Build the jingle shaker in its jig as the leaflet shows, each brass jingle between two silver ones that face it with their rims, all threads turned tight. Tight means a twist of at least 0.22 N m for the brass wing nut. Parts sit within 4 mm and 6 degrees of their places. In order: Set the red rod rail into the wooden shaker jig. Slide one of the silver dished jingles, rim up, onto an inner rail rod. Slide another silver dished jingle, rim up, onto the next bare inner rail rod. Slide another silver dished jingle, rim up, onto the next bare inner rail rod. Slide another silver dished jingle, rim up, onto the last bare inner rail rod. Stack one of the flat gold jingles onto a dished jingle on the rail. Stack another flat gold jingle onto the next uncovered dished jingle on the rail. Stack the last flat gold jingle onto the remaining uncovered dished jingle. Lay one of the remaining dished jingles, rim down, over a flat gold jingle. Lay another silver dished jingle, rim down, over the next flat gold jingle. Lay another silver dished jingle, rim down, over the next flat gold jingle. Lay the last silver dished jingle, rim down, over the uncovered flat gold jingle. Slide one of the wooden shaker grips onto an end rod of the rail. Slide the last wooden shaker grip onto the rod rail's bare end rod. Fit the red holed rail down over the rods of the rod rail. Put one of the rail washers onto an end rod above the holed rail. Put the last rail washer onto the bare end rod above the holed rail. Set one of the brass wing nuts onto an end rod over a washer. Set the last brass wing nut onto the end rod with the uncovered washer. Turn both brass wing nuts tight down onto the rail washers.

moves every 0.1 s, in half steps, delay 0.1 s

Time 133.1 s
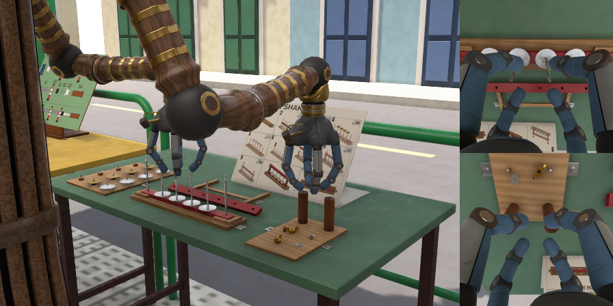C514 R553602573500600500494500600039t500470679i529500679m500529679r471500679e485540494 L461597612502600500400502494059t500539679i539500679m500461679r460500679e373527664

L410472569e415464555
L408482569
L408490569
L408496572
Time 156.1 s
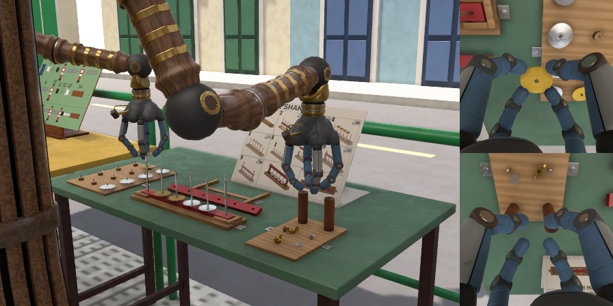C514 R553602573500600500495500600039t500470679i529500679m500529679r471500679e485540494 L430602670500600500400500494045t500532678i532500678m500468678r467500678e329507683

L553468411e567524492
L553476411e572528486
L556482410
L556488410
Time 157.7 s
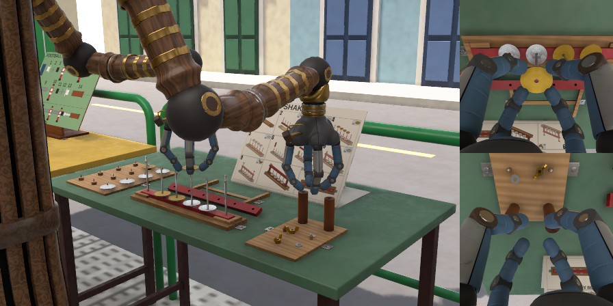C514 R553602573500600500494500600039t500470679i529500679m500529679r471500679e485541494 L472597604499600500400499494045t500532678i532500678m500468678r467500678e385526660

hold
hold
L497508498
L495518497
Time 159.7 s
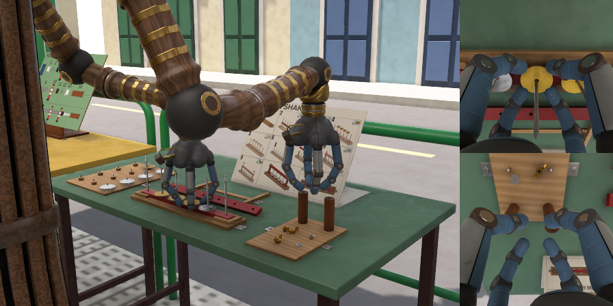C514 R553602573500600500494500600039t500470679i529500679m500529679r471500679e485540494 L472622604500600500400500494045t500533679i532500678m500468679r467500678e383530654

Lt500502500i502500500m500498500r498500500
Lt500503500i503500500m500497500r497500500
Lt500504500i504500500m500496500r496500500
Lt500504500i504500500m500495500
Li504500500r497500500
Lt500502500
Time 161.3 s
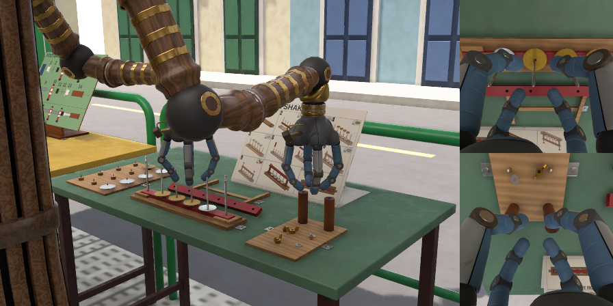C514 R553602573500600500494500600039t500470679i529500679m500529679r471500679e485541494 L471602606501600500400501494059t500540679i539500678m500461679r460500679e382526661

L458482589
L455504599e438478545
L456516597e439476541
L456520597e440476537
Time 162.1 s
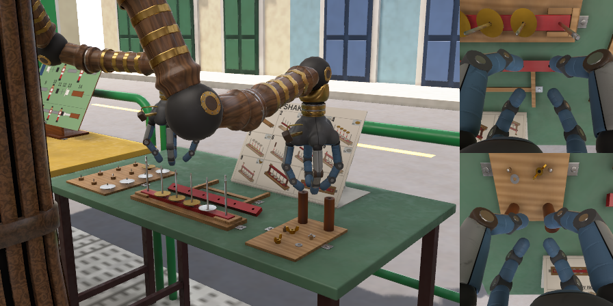C514 R553602573500600500495500600039t500470679i529500679m500529679r471500679e485540494 L454601645500600500400500494059t500540679i540500678m500461679r460500679e355517677

L456520597
L457520595
L457520595e461474519
L457520595e467474518
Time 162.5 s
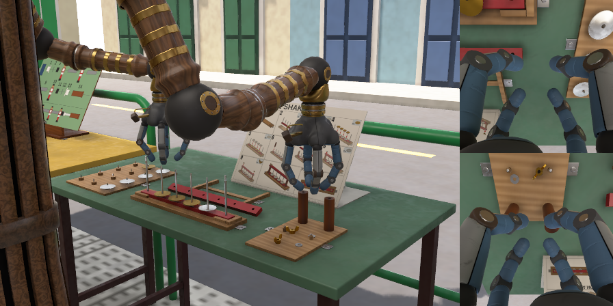C514 R553602573500600500494500600039t500470679i529500679m500529679r471500679e485540494 L445605666500600500400500494059t500540679i540500678m500461679r460500679e344512681

L457520595e469478514
L455520594e473482510
L455518594e478482510
L458518594e483484509
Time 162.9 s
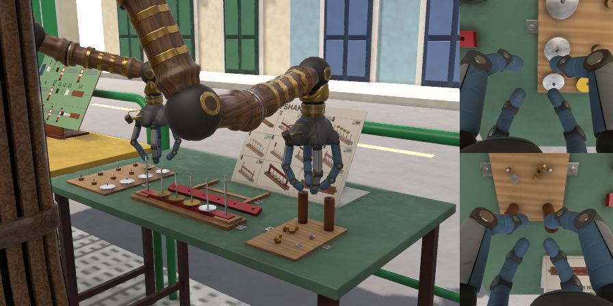C514 R553602573500600500494500600039t500470679i529500679m500529679r471500679e485541494 L435610688500600500400500494059t500540679i540500678m500461679r460500679e336507684

L458520594e489486507
L461526588e497490505
L467532573e505498503
L480536544
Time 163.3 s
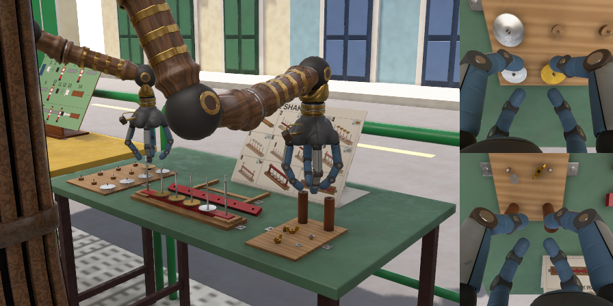C514 R553602573500600500494500600039t500470679i529500679m500529679r471500679e485540494 L426615708500600500400500494059t500540679i540500678m500461679r460500679e333504686

L490538517
L497534501
L499526497
L499514497
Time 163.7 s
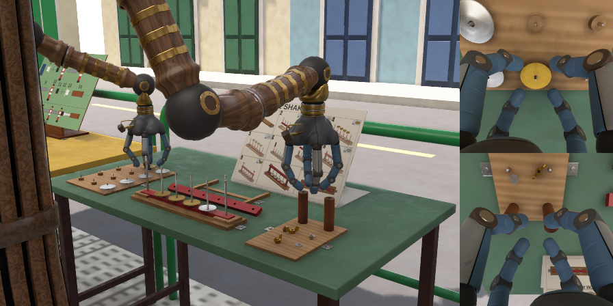C514 R552602574500600500494500600039t500470679i529500679m500529679r471500679e485541494 L424624714500600499400500494059t500540679i540500678m500461679r460500679e335507685

hold
hold
Lt500496500i496500500m500504500r505500500
hold
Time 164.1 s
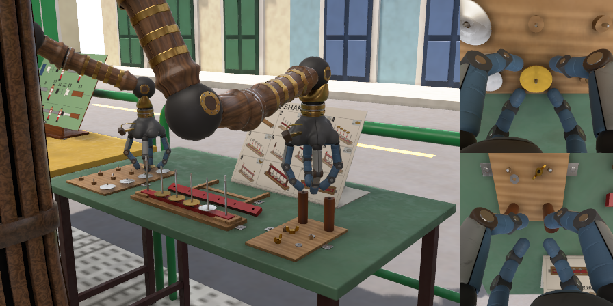C514 R552602573500600500494500600039t500470679i529500679m500529679r471500679e485540494 L424626715500600500400500494059t500539679i539500678m500461679r461500679e335507684

Lt500496500i496500500m500504500r505500500
Lt500496500i496500500m500505500r505500500
Lt500496500i496500500
Lt500498499i497500499m500503499r504500499
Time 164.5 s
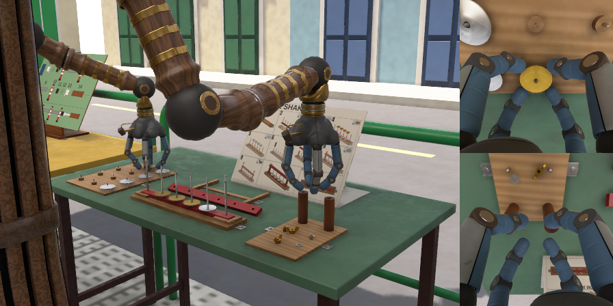C514 R553602573500600500494500600039t500470679i529500679m500529679r471500679e485540494 L424626715500600500400500494048t500534679i534500678m500466679r466500679e335507684

Lt500497499i495500498m500505498r506500498
Lm500505498
L499492497t500497499
L499480497i495500498
L502464492
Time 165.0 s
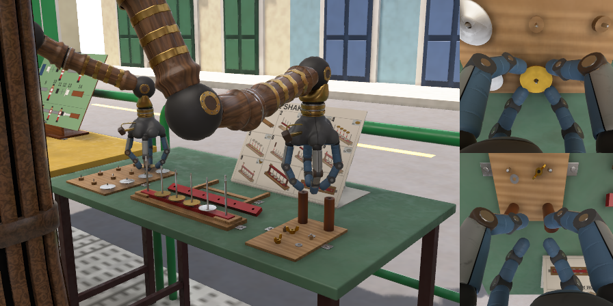C514 R553602573500600500494500600039t500470679i529500679m500529679r471500679e485540494 L424625714500600500400500494045t500533678i533500678m500468678r469500678e335507684

L506450481
L520448456e499484511
L534460428e510494506
L545470406e522508499
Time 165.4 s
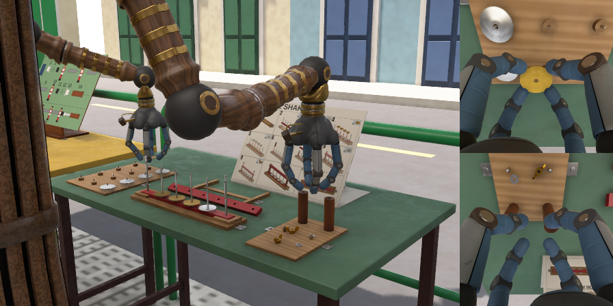C514 R552602573500600500495500600039t500470679i529500679m500529679r471500679e485540494 L427615708500600501400500494045t500533678i533500678m500468678r468500678e332504686

L549474399e528516495
L549474399e533516494
L548474400e539518492
L548474400e544518491
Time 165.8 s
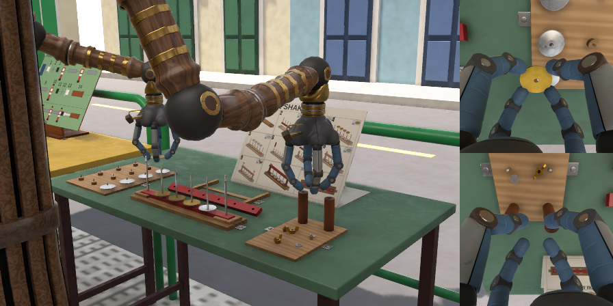C514 R553602573500600500495500600039t500470679i529500679m500529679r471500679e485541494 L438609686500600501400500494045t500533678i533500678m500468678r468500678e337507685

L546474400e547520490
L545474401e551520488
L548474401e556522486
L548474401e560522484
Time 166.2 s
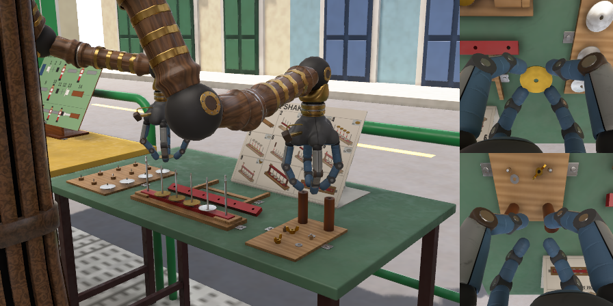C514 R553602573500600500494500600039t500470679i529500679m500529679r471500679e485540494 L448604665500600500400500494045t500533678i533500678m500468678r468500678e346511683

L548474401e565522479
L548474400e567520476
L545476401e569520472
L545476401e571520469
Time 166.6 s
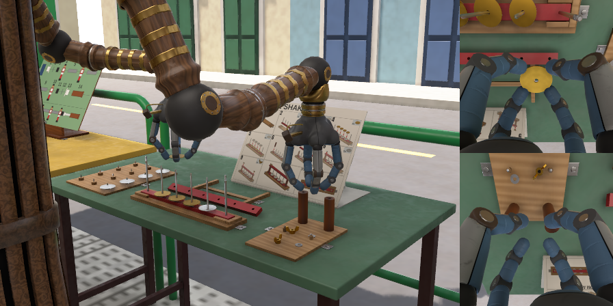C514 R553602573500600500494500600039t500470679i529500679m500529679r471500679e485540494 L459598643500600500400500494045t500533678i533500678m500468678r468500678e360516678

L546478400e574518466
L546482400e576516463
L546488400e578516457
L547492398e576514451
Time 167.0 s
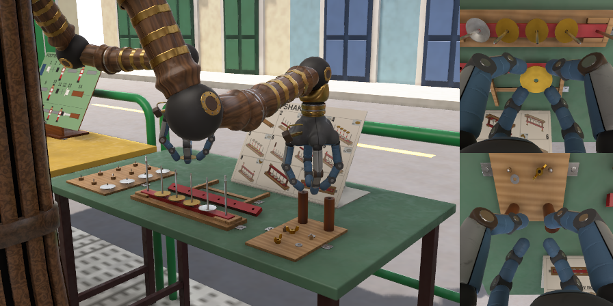C514 R553602573500600500494500600039t500470679i529500679m500529679r471500679e485540494 L470594622500600500400500494045t500533678i533500678m500468678r468500678e376520671

L546496400e577512450
L543498405e570508450
L539502416e562504452
L527510441
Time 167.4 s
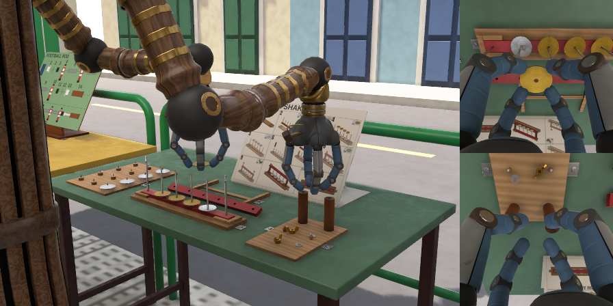C514 R553602573500600500495500600039t500470679i529500679m500529679r471500679e485541494 L481594600499600501400499494045t500533678i533500678m500468678r468500678e394522660

L512520470
L502520492
hold
hold
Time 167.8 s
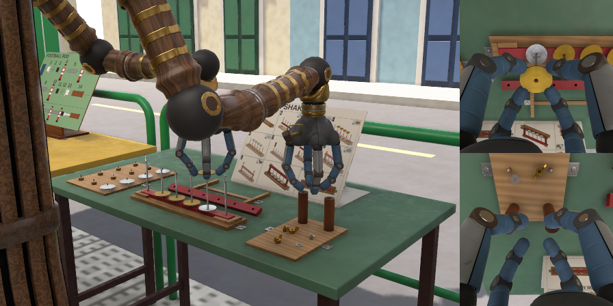C514 R553602573500600500494500600039t500470679i529500679m500529679r471500679e485540494 L484598594500600500400500494045t500533678i533500678m500468678r468500678e399523654

L497498501
hold
L498504499
L497512501
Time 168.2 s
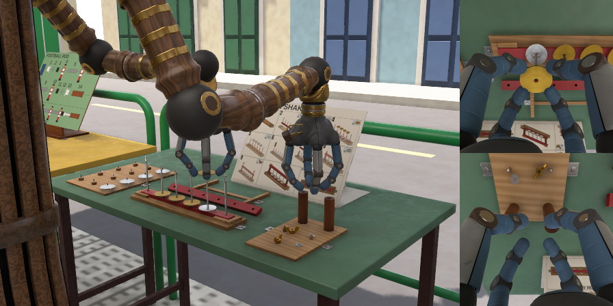C514 R553602573500600500494500600039t500470679i529500679m500529679r471500679e485540494 L484598594500600500400500494045t500532678i533500678m500468678r468500678e399523654

L496520500
L496524500
L497538501
L498556499e500508488
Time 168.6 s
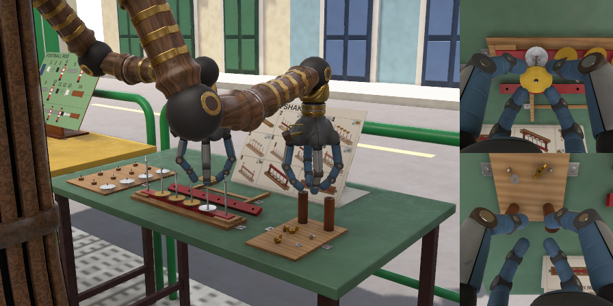C514 R553602573500600500495500600039t500470679i529500679m500529679r471500679e485540494 L484603594500600500400500494045t500532678i533500678m500468678r468500678e398525653

L497570498e500510484
L497572501e499512481
L497560501
L496542500
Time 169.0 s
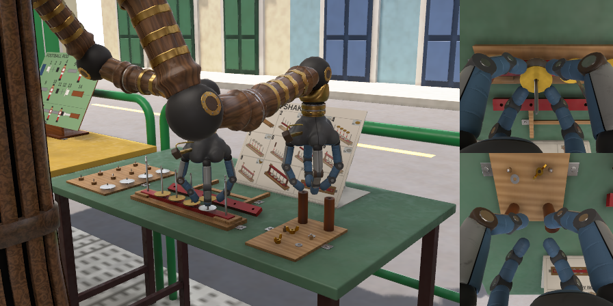C514 R553602573500600500495500600039t500470679i529500679m500529679r471500679e485540494 L484618594500600500400500494045t500532678i533500678m500468678r468500678e398527649

L497522498
L497508501
hold
hold
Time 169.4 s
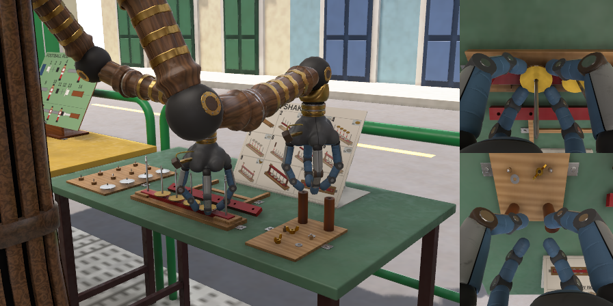C514 R553602573500600500494500600039t500470679i529500679m500529679r471500679e485540494 L484622594500600500400500494045t500532678i533500678m500468678r468500678e398528647

hold
Lt500498499i498500499m500502499r503500499
Lt500499500i499500500m500501500r501500500
Lt500501500i501500500m500499500r499500500
Lt500502500i502500500m500498500r498500500
Lt500503500i503500500m500497500r497500500
Lt500503500i503500500m500497500r497500500
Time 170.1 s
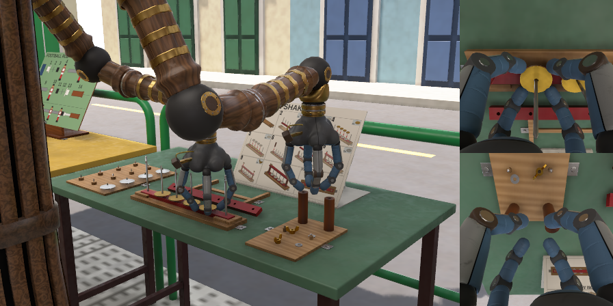C514 R553602573500600500494500600039t500470679i529500679m500529679r471500679e485540494 L484623594500600500400500494048t500534678i534500678m500466678r467500679e397528647

Lt500504500i503500500m500496500r495500500
Li503500500m500496500r495500500
Lt500503500
hold
hold
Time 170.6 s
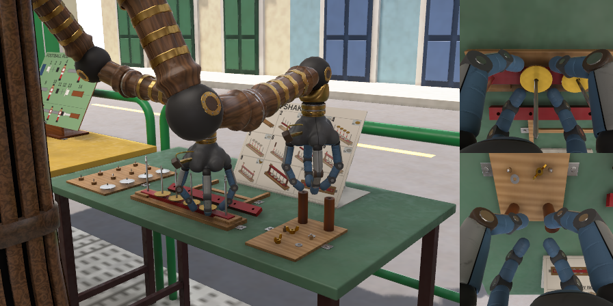C514 R553602573500600500494500600039t500470679i529500679m500529679r471500679e485540494 L484623594500600500400500494059t500540678i539500678m500461678r461500679e397528647

Li501500500
L498488499
L498466499
L497440501
L497418501e508482526
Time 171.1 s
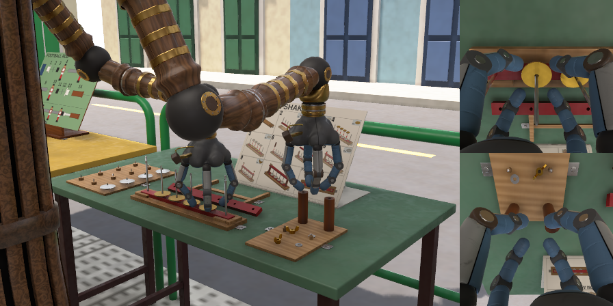C514 R553602573500600500494500600039t500470679i529500679m500529679r471500679e485540494 L484618594500600500400500494059t500540678i539500678m500461678r460500679e397528648

L497402498e514476529
L497396498e516474525
L497406501e516478521
L497426501e517482514
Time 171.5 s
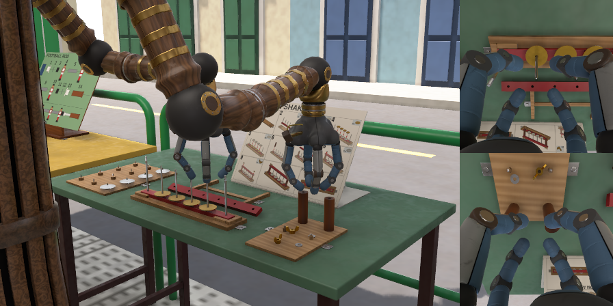C514 R553602573500600500494500600039t500470679i529500679m500529679r471500679e485540494 L484597594501600500400501494059t500540678i539500678m500461678r460500679e398524654

L498452499
L497478498
hold
hold
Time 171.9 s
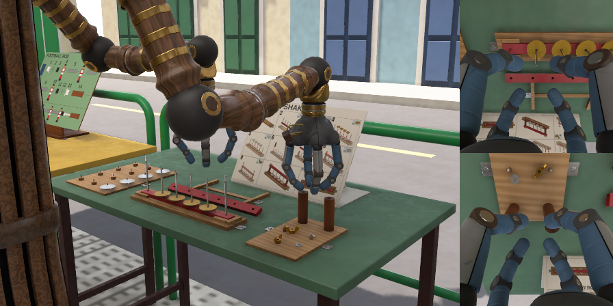C514 R553602573500600500495500600039t500470679i529500679m500529679r471500679e485541494 L484588594500600500400500494059t500540678i539500678m500461678r460500679e400522656

hold
L497498501t500503502i506500503m500496502r494500502
Lt500520506i525500507m500479506r478500505
Lt500540506i558500503m500455506r429500499
Lt500557499i586500485m500441499r417500488
Lt500547495i571500479m500451494r432500480
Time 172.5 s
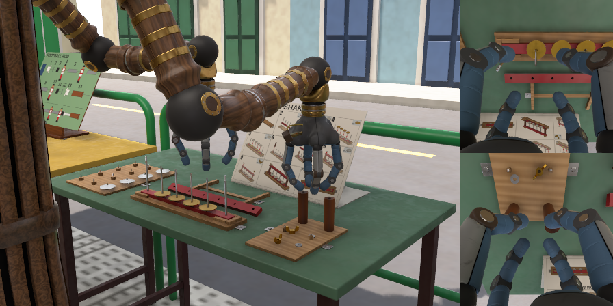C514 R553602573500600500494500600039t500470679i529500679m500529679r471500679e485541494 L484588594500600500400500494102t500561685i567500685m500439685r432500685e400521656

Lt500528494i546500477
Lt500511497i521500485r484500489
Lt500504499i511500491r488500491
Lr491500493
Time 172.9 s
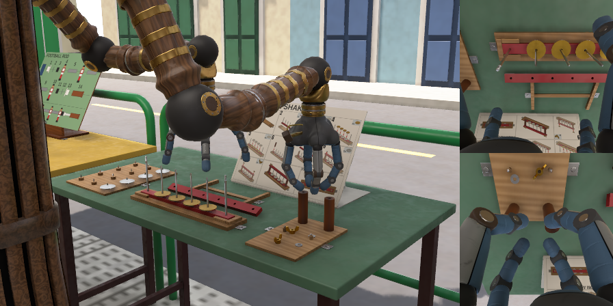C514 R553602573500600500494500600039t500470679i529500679m500529679r471500679e485541494 L484588594500600500400500494195t500609679i641500662m500392679r365500666e400521656

Lr494500495
L486496508t500491500m500505500r496500497
L468492523500498500500t500487500m500511500
L449488537500496500500t500489500m500512500
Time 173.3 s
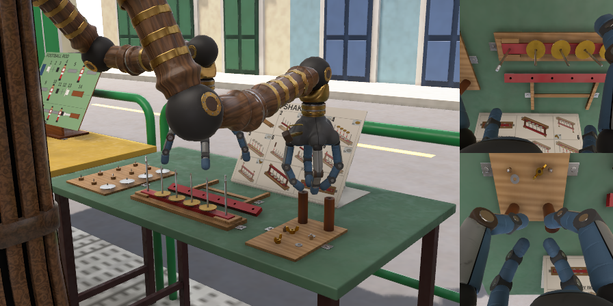C514 R553602573500600500494500600039t500470679i529500679m500529679r471500679e485541494 L483588595500600500400500494195t500608679i646500658m500392679r355500658e399522657

L433484549500496500500t500492500m500511500e433504537
L423482555500496500500t500495500m500511500e425498542
L422482557499494502500t500495500m500511500e422496540
L422482557499494502500t500495500m500511500e421494538
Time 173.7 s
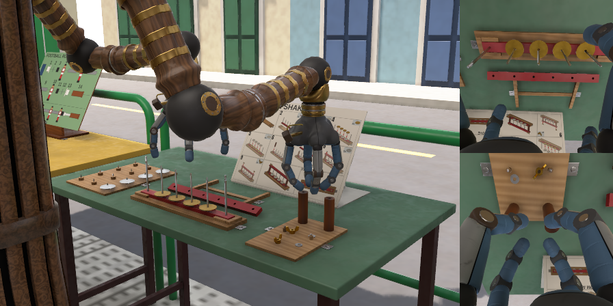C514 R553602573500600500494500600039t500470679i529500679m500529679r471500679e485540494 L470585605501600500400501491167t500594679i646500658m500408679r354500657e384523664

L421482558501494503500t500493500m500511500e421490538
L421486558501494503500t500492500m500511500e419486537
L421494558501494503500t500492500m500511500e414482534
L421504558501496503500t500492500m500511500e411478530
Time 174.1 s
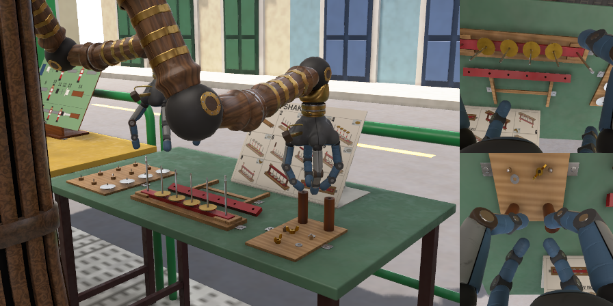C514 R553602573500600500495500600039t500470679i529500679m500529679r471500679e485541494 L454581617501600500401501487145t500586679i646500658m500422679r354500657e365521672

L422516557501496503500t500492500m500512500e412476526
L424528556501494503500t500492500m500512500e414474522
L428538553499494502500t500492500m500512500
L432546551499496502500t500492500m500512500
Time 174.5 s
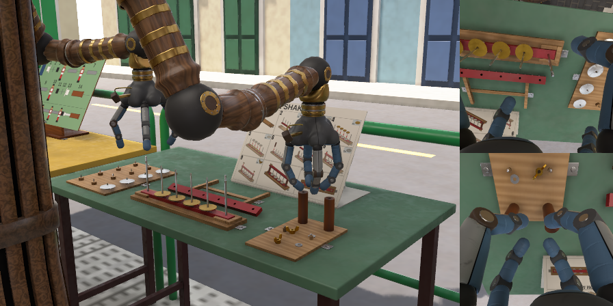C514 R553602573500600500494500600039t500470679i529500679m500529679r471500679e485540494 L437585629501600500401501483120t500575679i646500658m500436679r354500657e344516678

L435550550501496503500t500489500m500513500
L436554548502496501500t500488499m500513498
L436556548500494500500t500488500m500513493
L435556546t500487499m500511489
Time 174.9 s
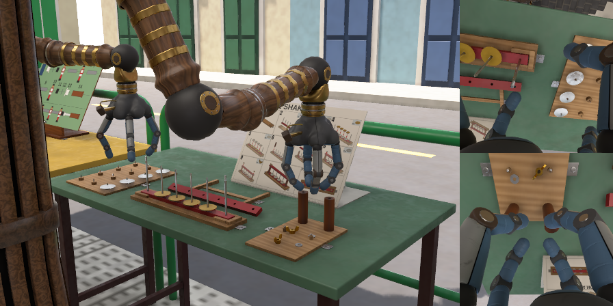C514 R553602573500600500495500600039t500470679i529500679m500529679r471500679e485540494 L423596640500600500402500480092t500562679i646500658m500451679r354500657e327511679

L437554547500496500500t500488500m500506493
L438554545500494500500t500488495m500503496
L439554546t500488491
L445546540500496500500t500496499m500505497r501500501
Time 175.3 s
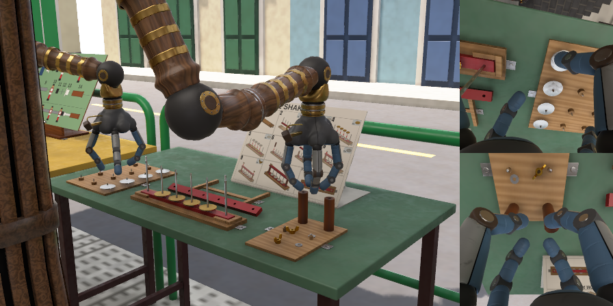C514 R552602573500600500494500600039t500470679i529500679m500529679r471500679e485540494 L409609651500600500403500476065t500547678i646500658m500462669r354500657e313506677

L457536531t500492501i495500504m500514493r504500503
L473522519500498500500t500497495i501500500m500499500r501500500
L487508506t500493494i498500502m500504498r501500501
Lt500502495i503500498m500492503r497500498
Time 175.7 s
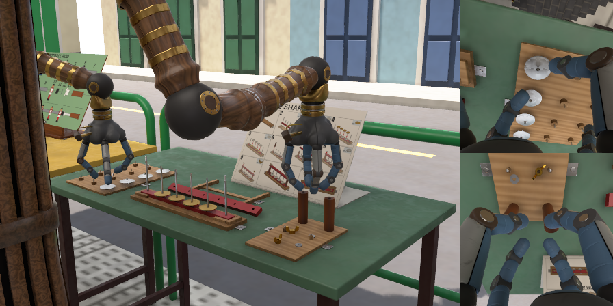C514 R552602573500600500495500600039t500470679i529500679m500529679r471500679e485540494 L399617658501600499403500474047t500536673i643500660m500470665r357500660e306503676

hold
Lt500503499
Lm500498501
L500500500
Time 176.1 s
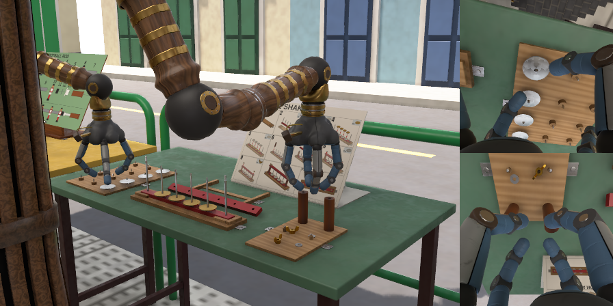C514 R553602573500600500494500600039t500470679i529500679m500529679r471500679e485540494 L399617658500600500403500474056t500538668i646500657m500463667r355500658e306503676

L501500498
hold
hold
hold
L498516499
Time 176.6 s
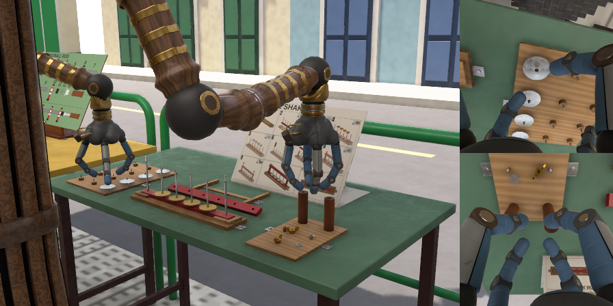C514 R552602573500600500494500600039t500470679i529500679m500529679r471500679e485540494 L399617658500600500403500474056t500538668i646500657m500463668r355500658e306503676

L498532499
L499538497
L499536497
L499530497
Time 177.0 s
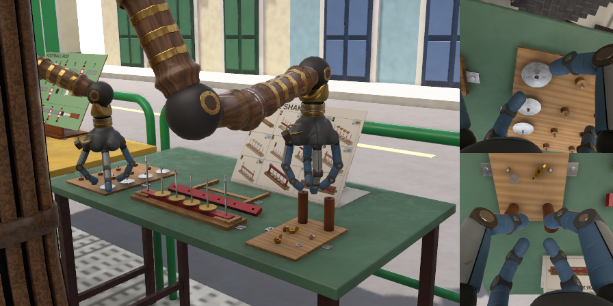C514 R552602573500600500494500600039t500470679i529500679m500529679r471500679e485540494 L399624658500600499403500474056t500538668i646500657m500462668r355500658e307506674

L499522497
L499512497
L498504499
hold
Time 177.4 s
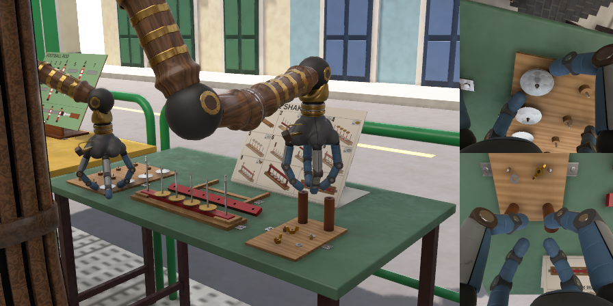C514 R552602573500600500494500600039t500470679i529500679m500529679r471500679e485540494 L399628658500600500403500474055t500538668i646500657m500463668r355500658e309508673

hold
Lt500495496m500505495
Lt500494495
Lm500505496
Lm500504499
Lm500505500
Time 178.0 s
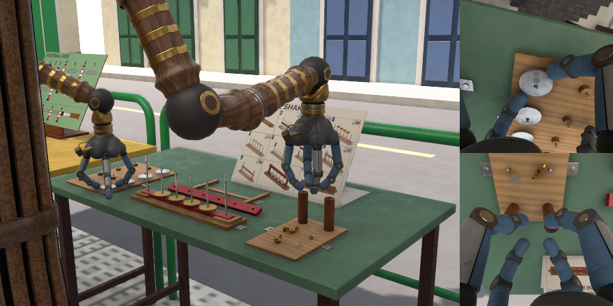C514 R553602573500600500494500600039t500470679i529500679m500529679r471500679e485540494 L399629658500600500403500474045t500532663i646500657m500467663r355500658e309508673

Lt500499500
Lt500502502m500501499
Lt500500501i497500503m500504497r502500501
L498492499t500499500i493500506r506500505
